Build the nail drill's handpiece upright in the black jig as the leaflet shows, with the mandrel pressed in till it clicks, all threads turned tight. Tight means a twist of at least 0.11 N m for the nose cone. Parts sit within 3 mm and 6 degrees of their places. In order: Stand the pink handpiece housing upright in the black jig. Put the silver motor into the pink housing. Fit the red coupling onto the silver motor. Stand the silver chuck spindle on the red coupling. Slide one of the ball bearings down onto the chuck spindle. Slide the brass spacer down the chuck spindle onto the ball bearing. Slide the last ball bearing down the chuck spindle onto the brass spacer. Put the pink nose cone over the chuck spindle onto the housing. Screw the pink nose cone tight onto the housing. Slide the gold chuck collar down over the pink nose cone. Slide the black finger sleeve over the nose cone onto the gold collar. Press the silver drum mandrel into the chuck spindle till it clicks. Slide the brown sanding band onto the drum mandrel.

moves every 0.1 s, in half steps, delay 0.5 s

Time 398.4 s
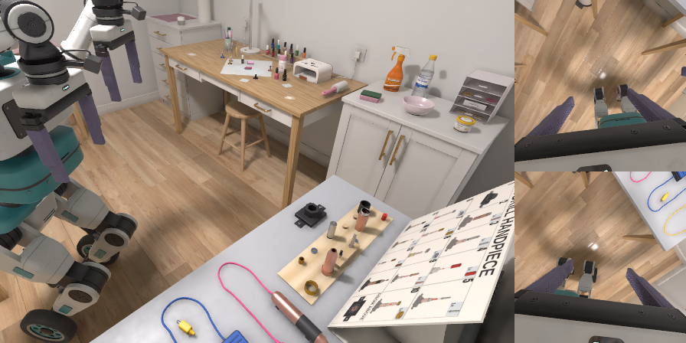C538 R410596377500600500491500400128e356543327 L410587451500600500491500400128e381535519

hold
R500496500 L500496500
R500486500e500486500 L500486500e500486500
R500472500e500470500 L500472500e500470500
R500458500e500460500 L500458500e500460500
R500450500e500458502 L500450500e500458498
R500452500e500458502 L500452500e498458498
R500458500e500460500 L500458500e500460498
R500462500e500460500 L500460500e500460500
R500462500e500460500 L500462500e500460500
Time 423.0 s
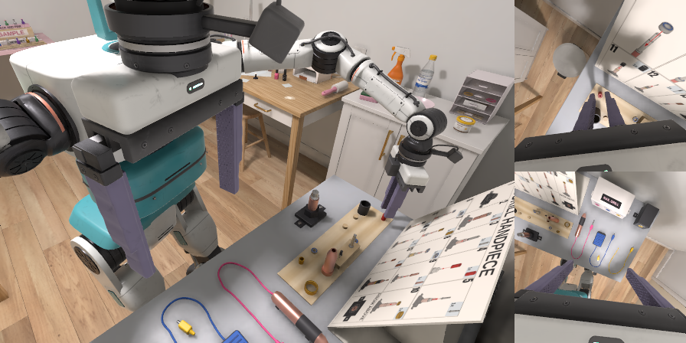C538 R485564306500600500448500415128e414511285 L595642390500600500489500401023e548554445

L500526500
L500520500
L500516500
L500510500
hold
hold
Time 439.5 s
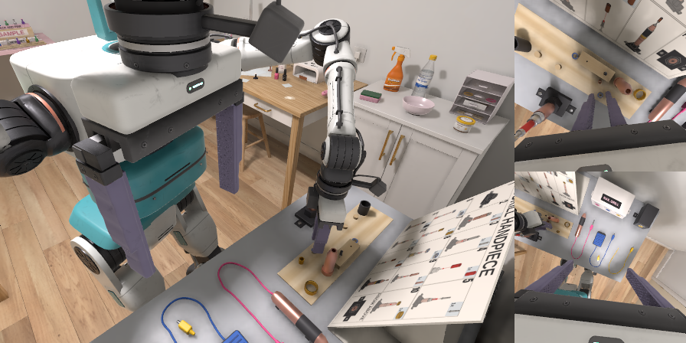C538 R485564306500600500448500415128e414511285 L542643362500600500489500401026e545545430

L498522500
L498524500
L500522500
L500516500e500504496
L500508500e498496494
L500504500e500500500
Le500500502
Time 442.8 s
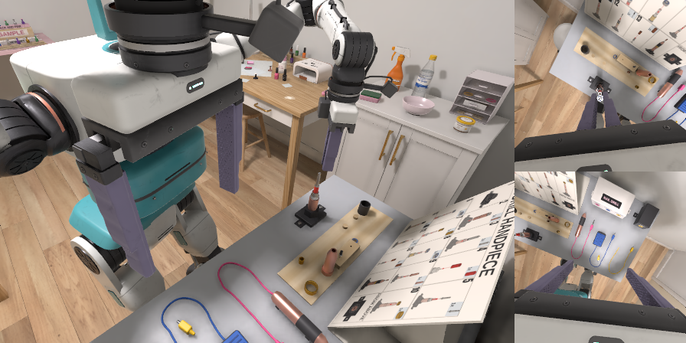C538 R485564306500600500448500415128e414511285 L547606392500600500489500401014e539530466

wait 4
L488504500
L478508502
L484508502
L494508500
L500510500
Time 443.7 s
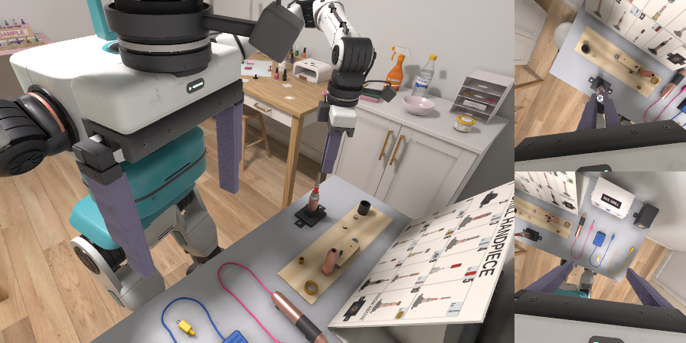C538 R485564306500600500448500415128e414511285 L547608392500600500489500401014e539531466

L500508500
L500508500
L500508500
L500510500
L500512500
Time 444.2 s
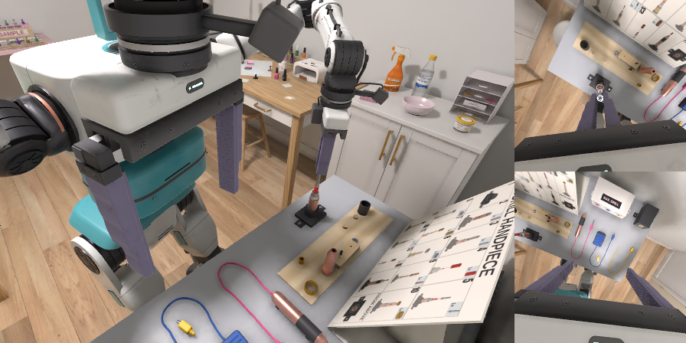C538 R485564306500600500448500415128e414511285 L544610392500600500489500401014e539531467

hold
hold
L500506502e498494500
L500502502500500500512
L500500502
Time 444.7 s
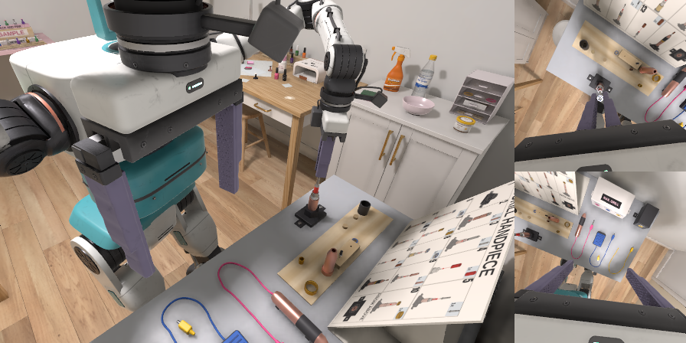C538 R485564306500600500448500415128e414511285 L544612392500600500489500401014e540532466

hold
hold
hold
L498492500
L498486500500500500483
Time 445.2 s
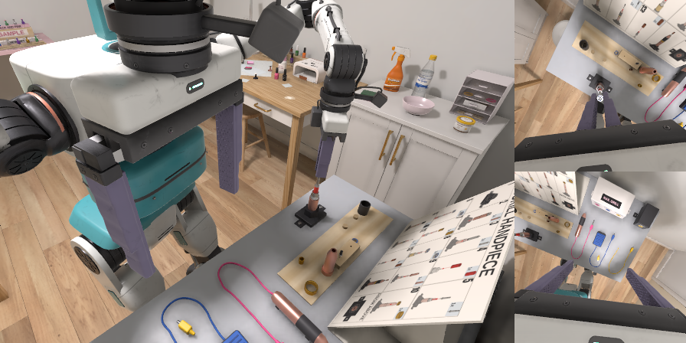C538 R485564306500600500448500415128e414511285 L544612392500600500489500401014e539531466

L500488500
L500496500
hold
hold
hold
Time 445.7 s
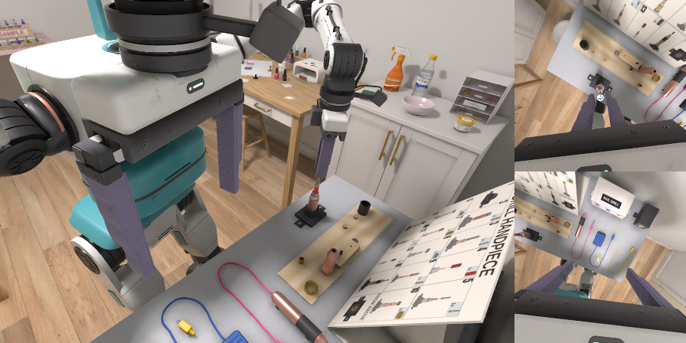C538 R485564306500600500448500415128e414511285 L544611393500600500489500401026e539531467

L500502500
L500510500
L500518502
L500524502
L500532504
L500544506
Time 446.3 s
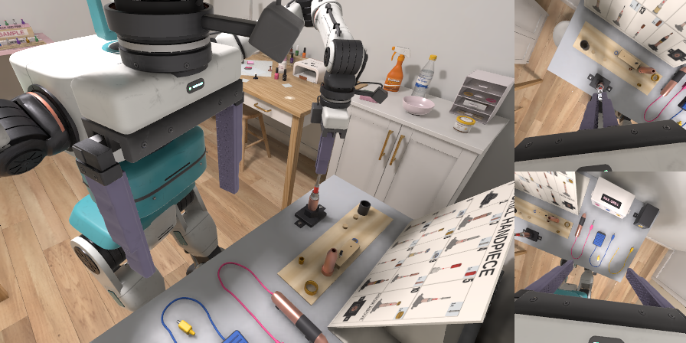C538 R485564306500600500448500415128e414511285 L544610393500600500489500401009e539531467

L500556506
L500558506
L498556506
L498554506
L500552506
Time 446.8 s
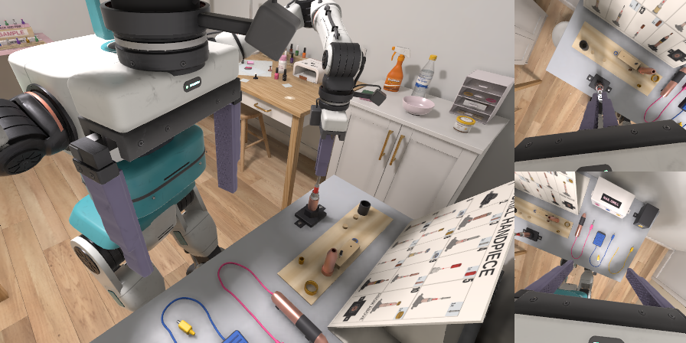C538 R484564306500600500448500415128e414511285 L544611392501600499489499401009e539531467

hold
hold
L500530504
hold
L500528504
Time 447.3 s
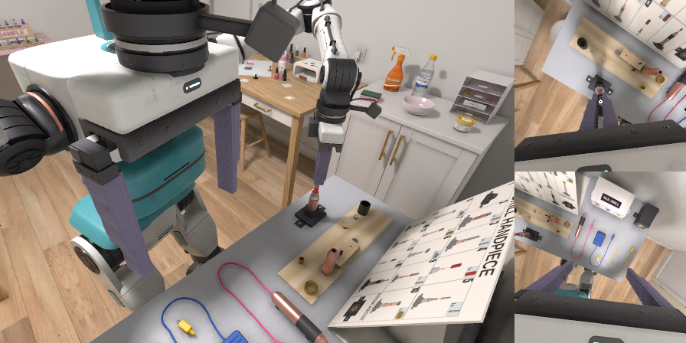C538 R484564306500600500448500415128e414511285 L544619392501600499489499401009e541535466

L500514502e500496494
L500498500502500502515
L500476500
L500450498
L498424496
L496410490e484464496
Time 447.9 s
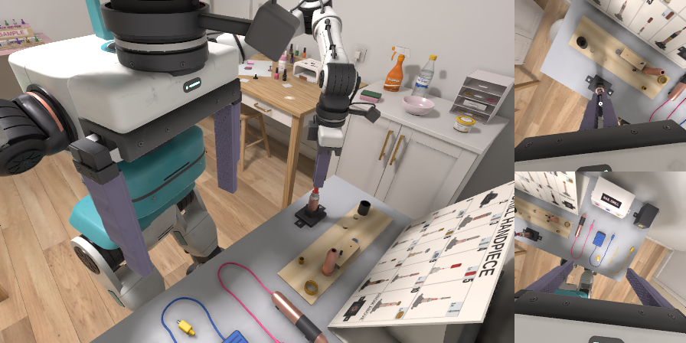C538 R484564306500600500448500415128e414511285 L544621392501600499489499401009e541535466

L490414470e486458472
L485434450e493462450
L481490436
L481546430
L483576434
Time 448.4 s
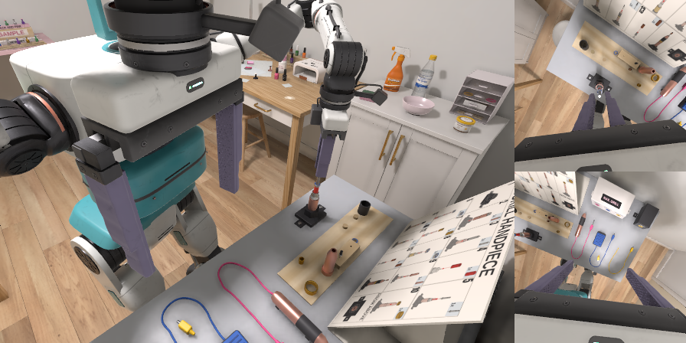C538 R485564306500600500448500415128e414511285 L543610392500600500489500401024e539531466

L483584442
L483588446e511526432
L485590446e509530432
L485588446e507538432
L485586448e505544432
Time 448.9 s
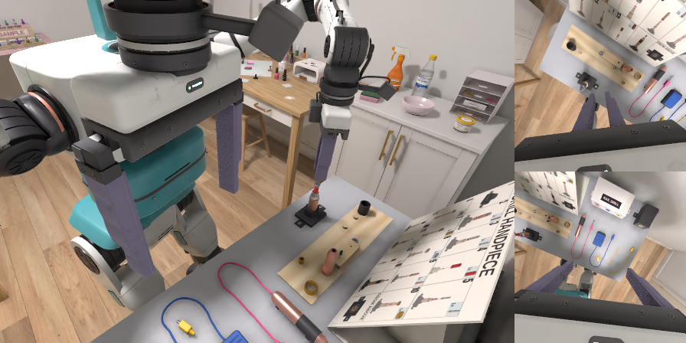C538 R485564306500600500448500415128e414511285 L539604376500600500489500401024e539525453

L487580452e501540440
L489570460
L492550476
L496532488
L500518496
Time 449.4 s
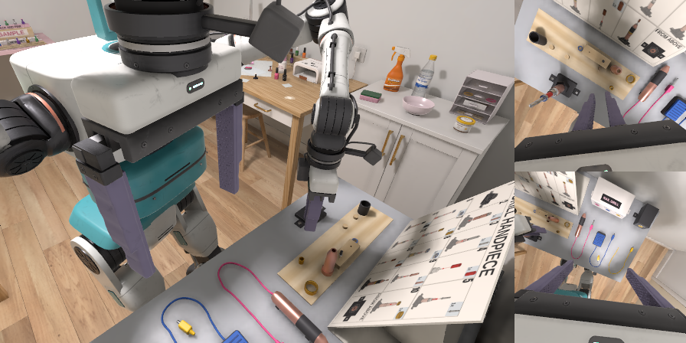C538 R485564306500600500448500415128e414511285 L534628361500600501489501401024e542533433

L500510500
L500504500
hold
hold
hold
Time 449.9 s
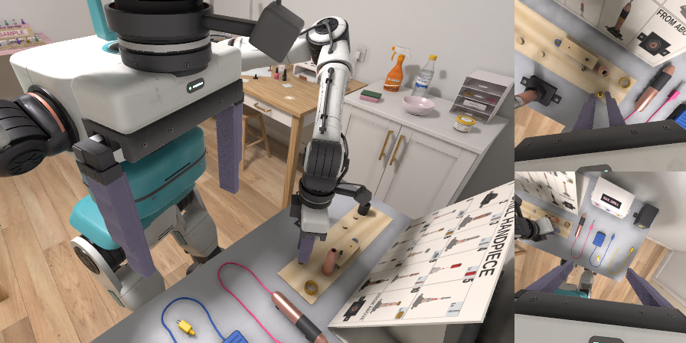C538 R485564306500600500448500415128e414511285 L532642354500600500489500401024e542542421

hold
L500516500
L500530500
L500528500
L502518500
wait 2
L500500500500500500476
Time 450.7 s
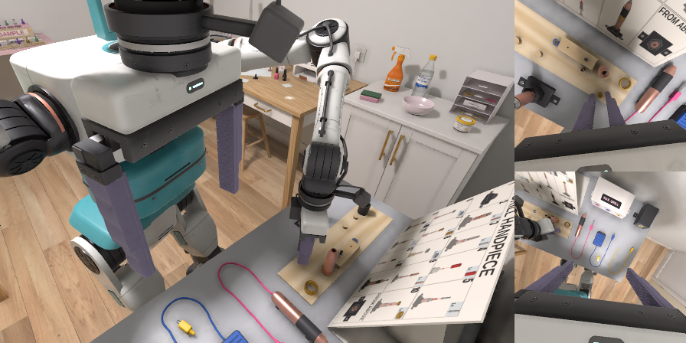C538 R485564306500600500448500415128e414511285 L532644354500600500489500401024e542544421

hold
hold
hold
hold
hold
hold
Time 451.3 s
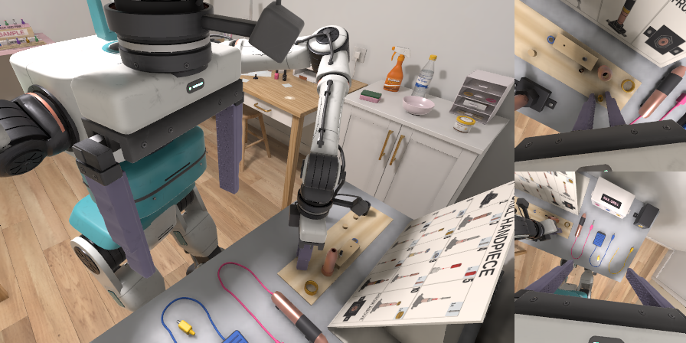C538 R485564306500600500448500415128e414511285 L533649354500600500489500401024e543546420

hold
L500478500
L502452504e498470514
L506428516e498456530
L510416530e499452546
L517416548e501454564
L523424562e501460576
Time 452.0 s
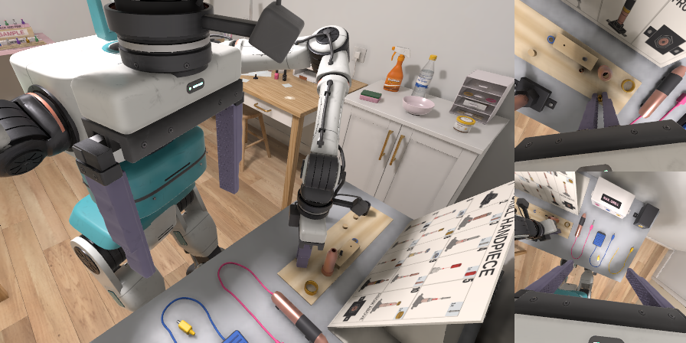C538 R485564306500600500448500415128e414511285 L532648354500600500489500401011e543546420

L527434572e499468584
L529442576
L531444580
L529444580
L527450572
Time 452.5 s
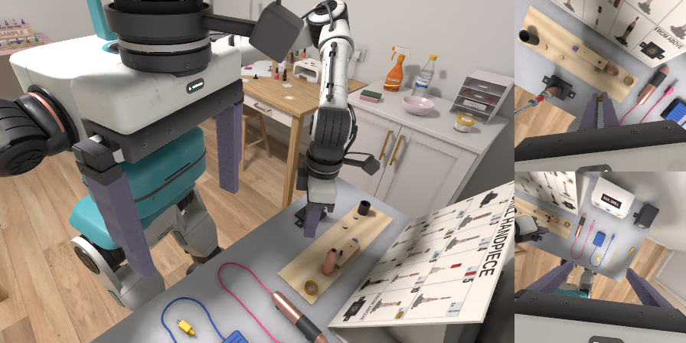C538 R485564306500600500448500415128e414511285 L535630360500600499489499401011e542535430

L523460562e485492560
L517478544
L512494526
L506504512
L502506504
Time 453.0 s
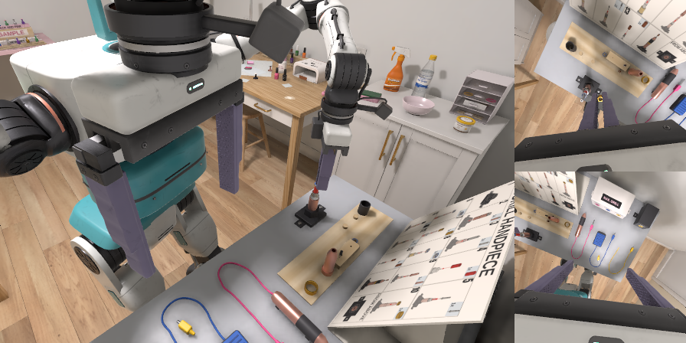C538 R485564306500600500448500415128e414511285 L543611383500600499489499401011e541530455

hold
hold
hold
hold
hold
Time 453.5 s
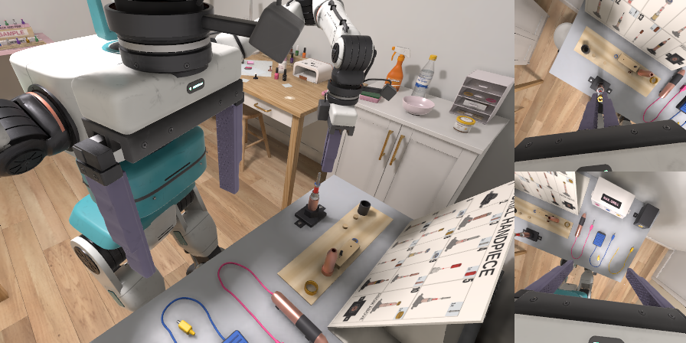C538 R485564306500600500448500415128e414511285 L547608392500600500489500401011e539530466

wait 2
L488504502
L478508502
L484508500
L494508500
L500510500
L500508500
L500508500
L500508500
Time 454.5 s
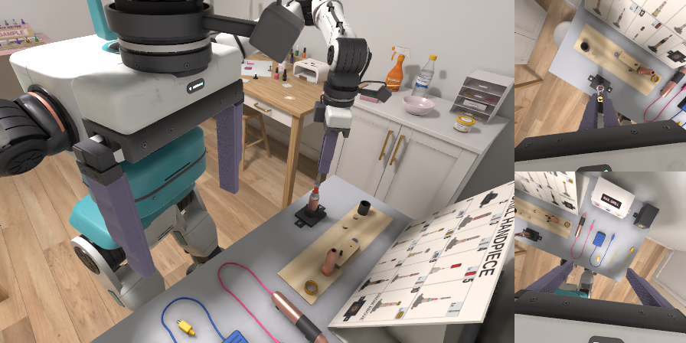C538 R485564306500600500448500415128e414511285 L545609392500600500489500401011e539530466

hold
hold
L500500500
L502494500
L508488500
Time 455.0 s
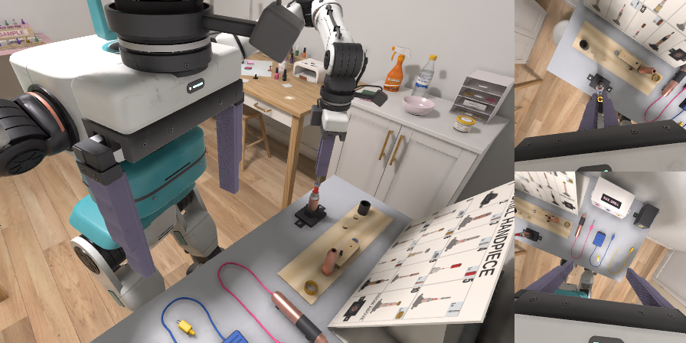C538 R485564306500600500448500415128e414511285 L544611392500600500489500401011e539531466

L514486498
L514488498
L512492500
hold
hold
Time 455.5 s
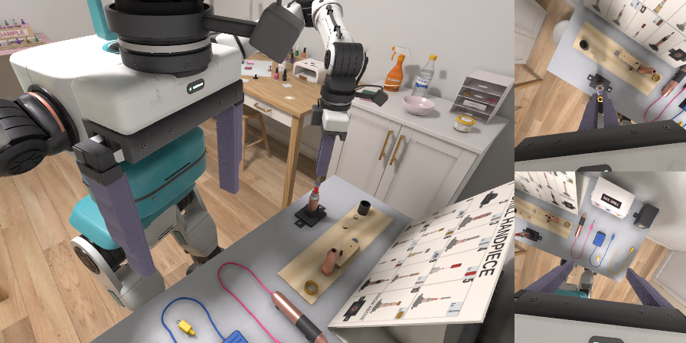C538 R485564306500600500448500415128e414511285 L544610392500600500489500401011e539531466

hold
hold
hold
hold
hold
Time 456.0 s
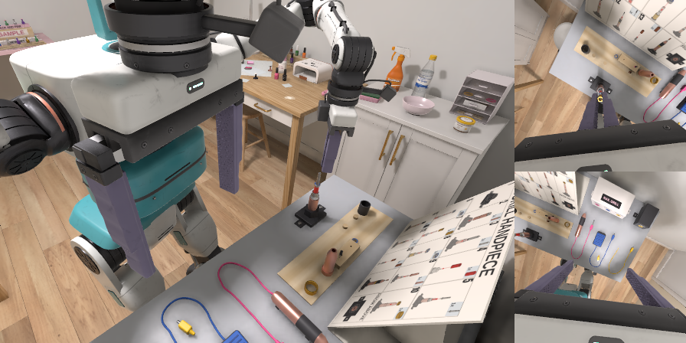C538 R485564306500600500448500415128e414511285 L547608392500600500489500401011e539530466

hold
hold
L488504500
L478508502
L484510502
L494512502
hold
L500504500
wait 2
L500504500
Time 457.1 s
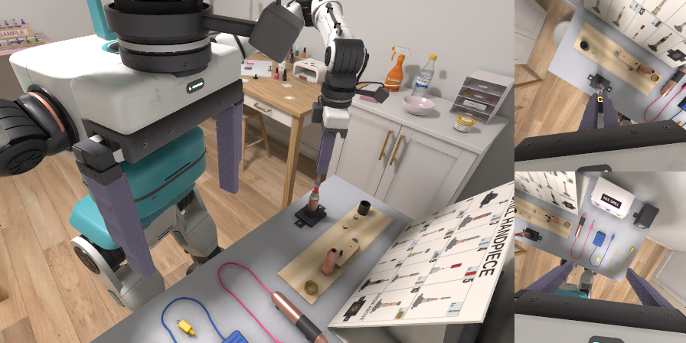C538 R485564306500600500448500415128e414511285 L544609392500600500489500401011e539530466

L500506500e498496498
L500506500
hold
hold
hold
L498506500498500490500
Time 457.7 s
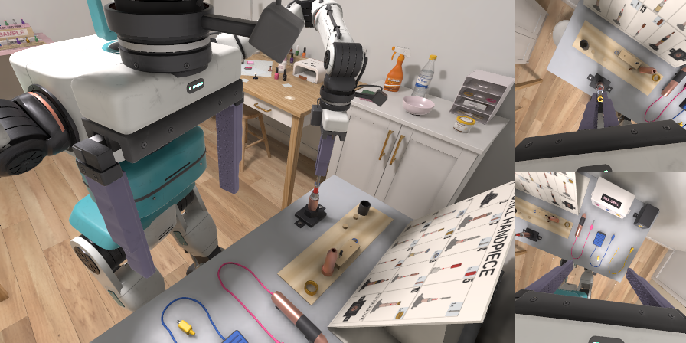C538 R485564306500600500448500415128e414511285 L544611392500600500489500401011e539531466

L496510500498500480500
L498508500498500484500
L500506500
L500506500
L500506500
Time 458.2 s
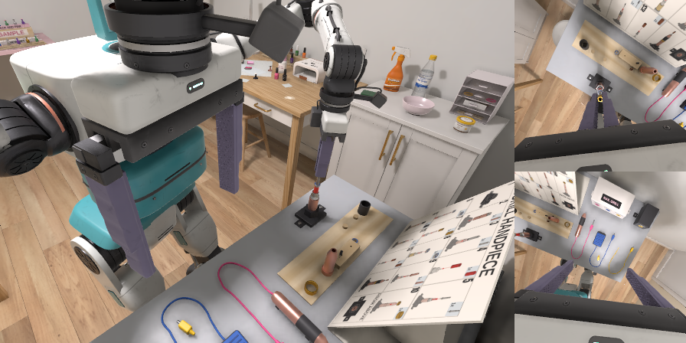C538 R485564306500600500448500415128e414511285 L544612392500600500489500401011e539531466

L500504500
L500504500
hold
hold
hold
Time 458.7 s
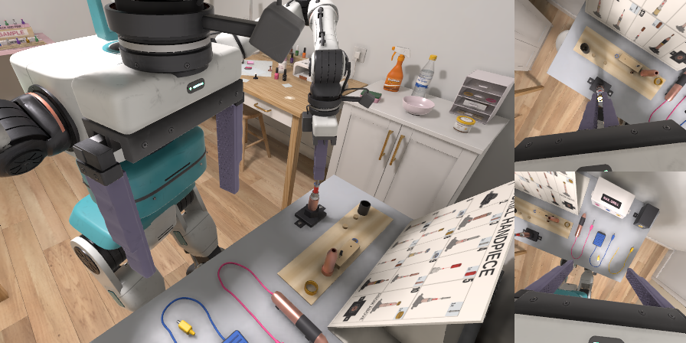C538 R485564306500600500448500415128e414511285 L543614393510600499489500401011e539530466

L502504500502500510500
L504510500502500520500
L502516500502500516500
L500520500
L500518500
L500514500
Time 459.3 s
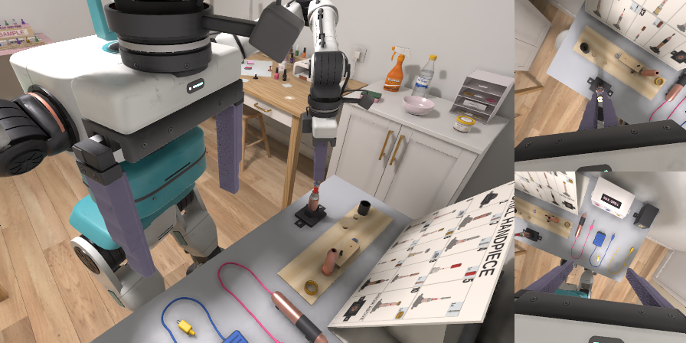C538 R485564306500600500448500415128e414511285 L543615393510600499489500401011e539530466

L500508500
hold
hold
L500502500500500500513
hold
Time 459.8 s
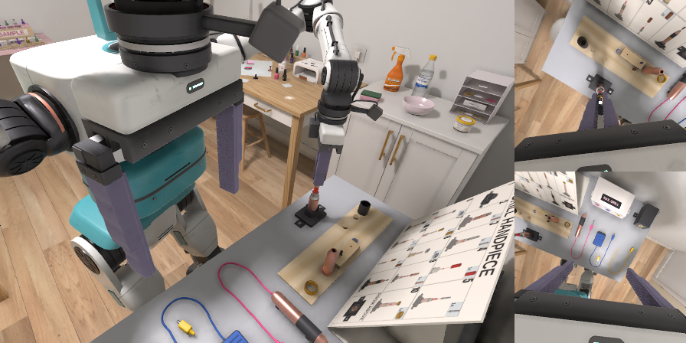C538 R485564306500600500448500415128e414511285 L544619393500600500489500401011e541534465

hold
hold
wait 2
L500486500500498500500
L502462500500492500500e490480504
L504436496500484500500e486470504
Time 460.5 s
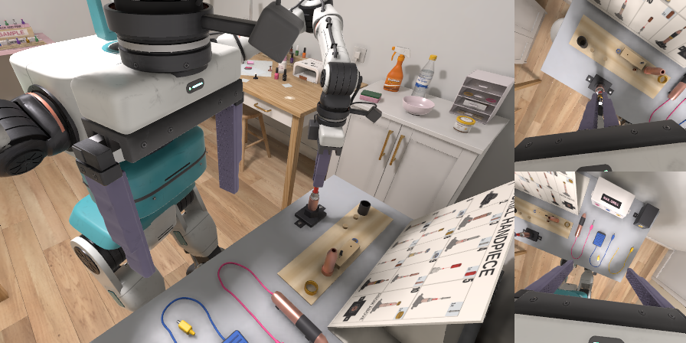C538 R485564306500600500448500415128e414511285 L544620392500600500489500401011e541534465

L508412492500476500503e484464500
L518406486500468500500e484462490
L530418476500464500500
L547452465500464500500
L565494451500466500500
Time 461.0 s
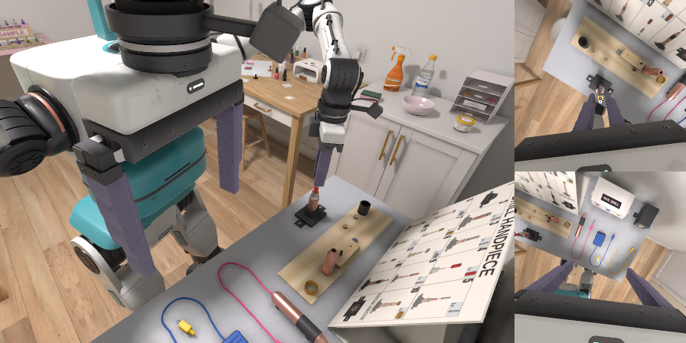C538 R485564306500600500448500415128e414511285 L544616393500600500492500400024e540532466

L571534445500470500500
L567562449500474500500e519522432
L555582457500476500500e519532440
L543594467500476498500e519540452
L532604476498474498500e519544462
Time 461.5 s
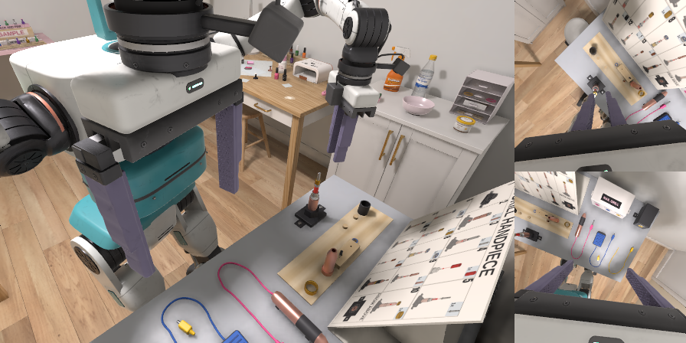C538 R485564306500600500448500415128e414511285 L551595387500600500521500402027e537524461

L524608482498470498500e516546468
L516606488500472498500e516554478
L510598494500474498500e516560488
L504578496498480498500
L502552498498488498500
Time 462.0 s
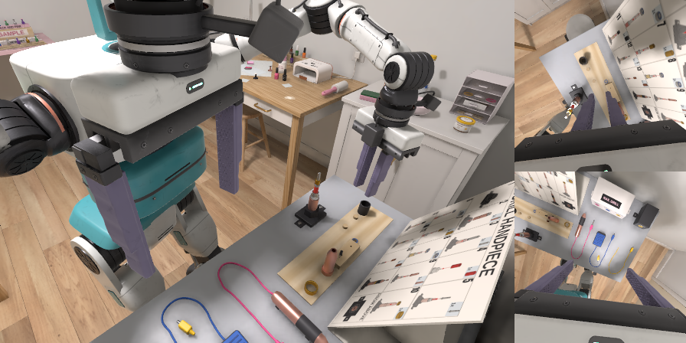C538 R485564306500600500448500415128e414511285 L567612374499600501546501411027e542531443

L500528500498494500500
L500514500500496500500
L500508500
hold
hold
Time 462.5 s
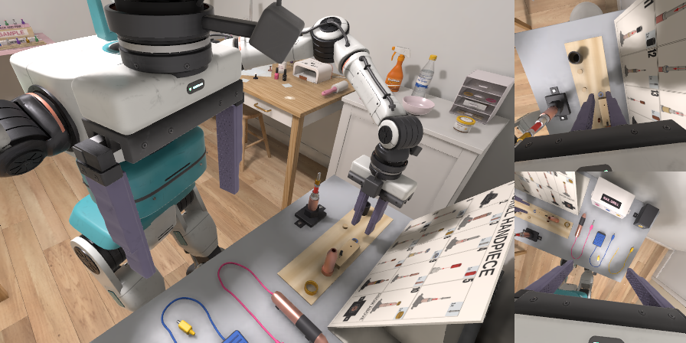C538 R485564306500600500448500415128e414511285 L571637372500600501566501425027e546545437

hold
hold
hold
L498510502
L498522502
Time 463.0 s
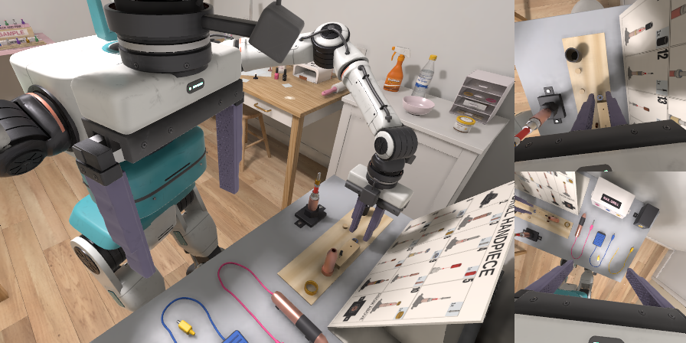C538 R485564306500600500448500415128e414511285 L571643371500600500569500428027e547548436

L498526502
L498522500
L498516500
L500510500
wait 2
L500500500500500500473
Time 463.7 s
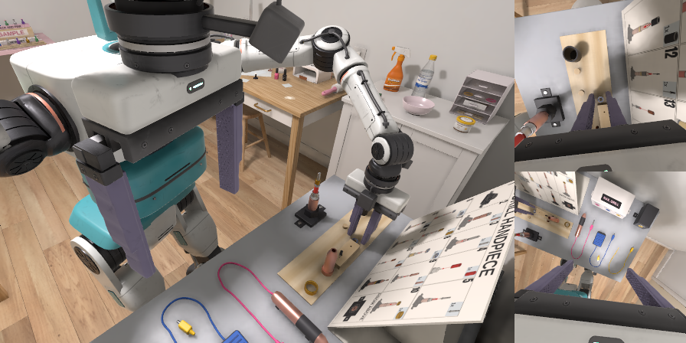C538 R485564306500600500448500415128e414511285 L571647372500600500569500428027e547549436

hold
hold
hold
hold
hold
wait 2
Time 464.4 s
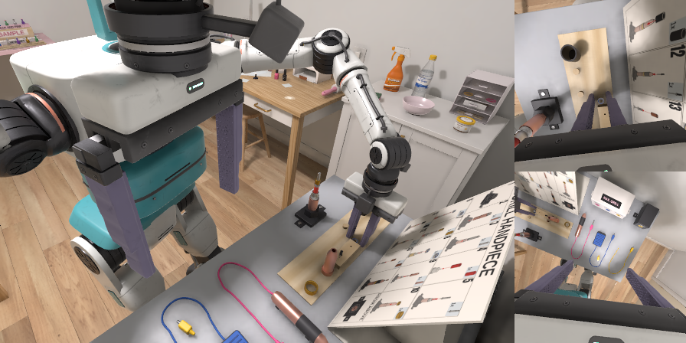C538 R485564306500600500448500415128e414511285 L570649372500600500569500428027e547551436

L496480502500506500500
L492460508500514500500
L484448516500522500500e496464528
L476446524500530500500e495464534
L472442528500534500500e493464542
L468440532500536502500e491466544
L466438531502536502500
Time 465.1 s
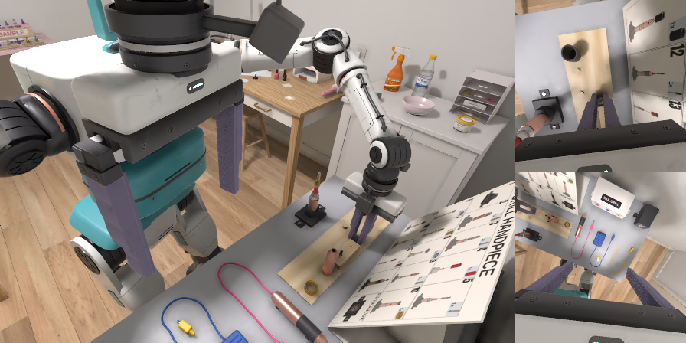C538 R485564306500600500448500415128e414511285 L570648372500600500568500427014e547550437

L466438531502534500500
L466438531500534500500
L466438531500536502500
L466438531502534502500
L468442532502534500500
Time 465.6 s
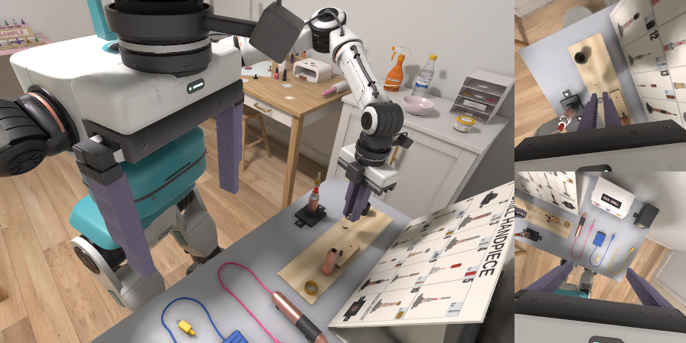C538 R485564306500600500448500415128e414511285 L563632378500600499545499410014e546540447

L474454526502532500500e486482528
L480470518502526502500e490486518
L486486512502518502500
L492500506500510500500
L498504504500506500500
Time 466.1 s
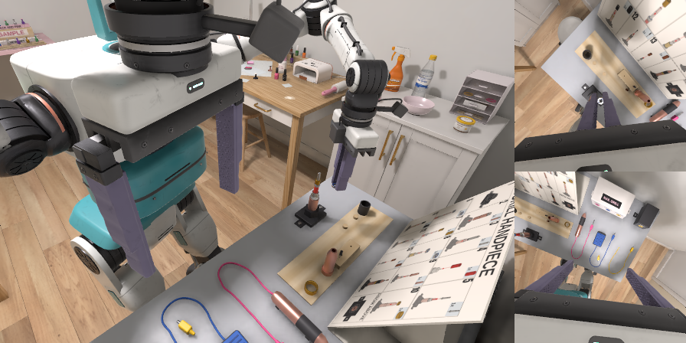C538 R485564306500600500448500415128e414511285 L554615387500600499512499401014e542534460

L500504502
hold
L500502500500500500500
hold
hold
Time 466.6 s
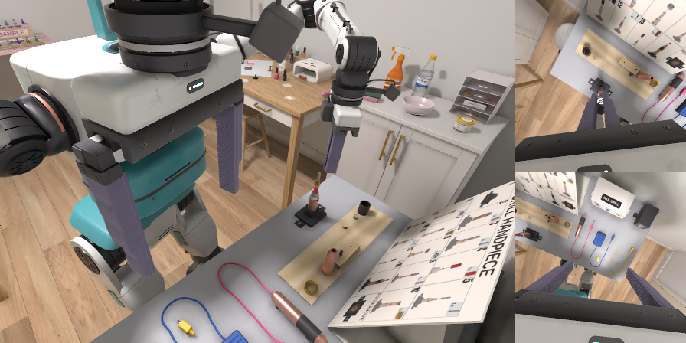C538 R485564306500600500448500415128e414511285 L549608392500600500491500400014e540531466

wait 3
L488504500
L478508502
L484508502
L494508500
L500510500
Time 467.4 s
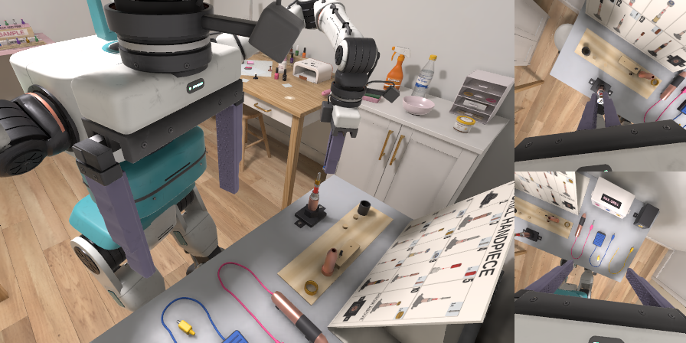C538 R485564306500600500448500415128e414511285 L549608392500600500489500401014e540532466

L500510500
L500508500
L500508500
L500508500
L500510502
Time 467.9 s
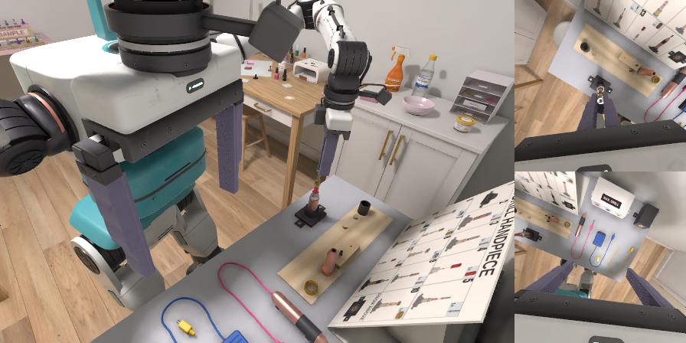C538 R485564306500600500448500415128e414511285 L545610392500600500489500401014e540532466

L500510502
hold
hold
L500506502
L500502502500500500513
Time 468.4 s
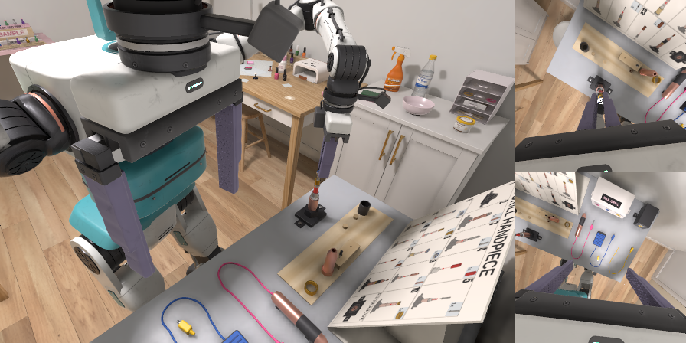C538 R485564306500600500448500415128e414511285 L546612392500600500489500401014e540533466

L500500500
hold
hold
hold
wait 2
L492492502
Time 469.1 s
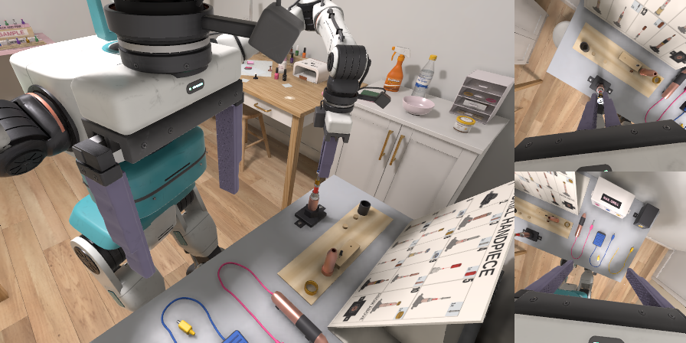C538 R485564306500600500448500415128e414511285 L546612392500600500489500401014e540533466

L486484504500500500483
L490488502
hold
hold
hold
hold
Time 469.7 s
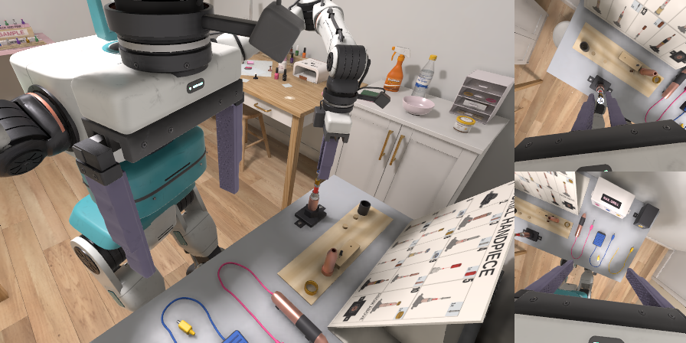C538 R485564306500600500448500415128e414511285 L545612392500600500489500401027e540533467

hold
L500508500
L500516500
L500520502
L500526504
L500536504
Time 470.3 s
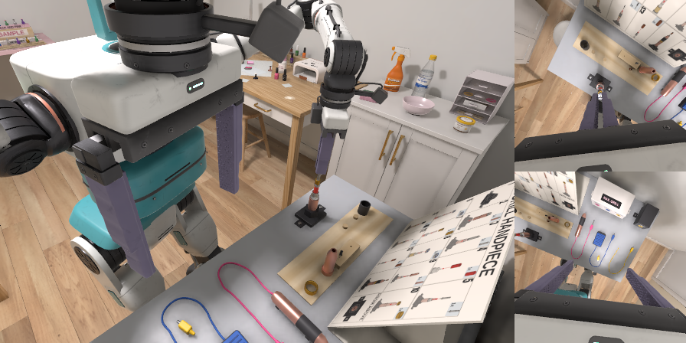C538 R485564306500600500448500415128e414511285 L544610393500600500489500401009e540532467

L500546504e504506494
L500546506e504508494
L500542506
hold
hold
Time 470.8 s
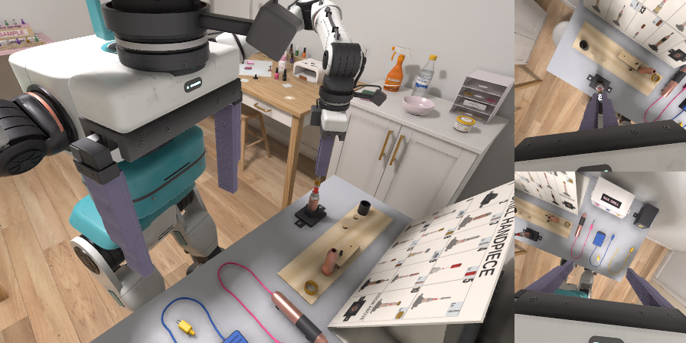C538 R485564306500600500448500415128e414511285 L544611392501600499489499401009e540533467

L500528504
hold
L500526504
L500514504
L498498502502500502524
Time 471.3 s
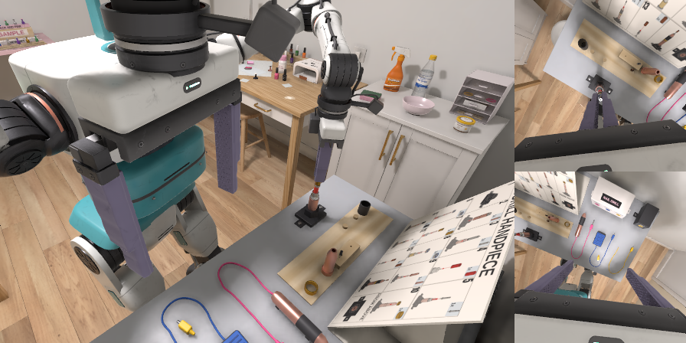C538 R484564306500600500448500415128e414511285 L544616392501600499489499401009e540534466

L500478500502496502500
L500458492500492500500
L501456466500484500500
L505468436500476500500
L507498418500476500500e507482416
L507524410500480500500e507494408
